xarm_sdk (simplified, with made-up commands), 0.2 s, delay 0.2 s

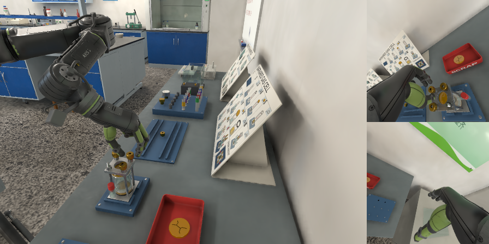R 502 -148 423, 0 0 -100, 100 0 0, 96, tips 15 -12 123, 21 106 124, 4 106 125, -13 107 122, -28 104 102. L 473 282 139, 2 12 -99, -85 -52 -9, 26, tips 15 -26 125, 24 -67 126, 6 -67 125, -10 -40 66, -21 -39 59. Base. Camera 787 -55 467, -38 79 -48, 90 44 1
right.set_servo_cartesian([502.0, -148.1, 423.0, -179.8, 0.0, 90.0])
right.set_gripper_position(850)
right.move_thumb(14.9, -12.0, 123.1)
right.move_index(21.1, 105.6, 124.2)
right.move_middle(3.9, 106.3, 125.3)
right.move_ring(-12.5, 106.7, 121.6)
right.move_little(-28.1, 104.4, 102.2)
left.set_servo_cartesian([473.4, 282.3, 139.3, -175.0, 5.3, -58.0])
left.set_gripper_position(227)
left.move_thumb(15.0, -26.3, 124.5)
left.move_index(24.0, -66.8, 125.6)
left.move_middle(6.3, -67.0, 125.0)
left.move_ring(-9.9, -40.0, 66.0)
left.move_little(-21.2, -39.4, 59.4)
base.move(0.0, 0.0, 0.0)

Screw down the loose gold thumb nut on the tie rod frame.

right.set_servo_cartesian([502.1, -148.5, 423.0, -179.8, -0.1, 90.0])
left.set_servo_cartesian([473.0, 281.0, 137.3, -175.3, 6.1, -6.1])
left.set_gripper_position(229)
left.move_thumb(15.1, -25.4, 124.6)
left.move_middle(6.3, -67.4, 125.1)
left.move_ring(-9.8, -39.9, 65.6)
left.move_little(-21.8, -39.5, 58.9)
base.move(0.0, -0.1, 0.0)
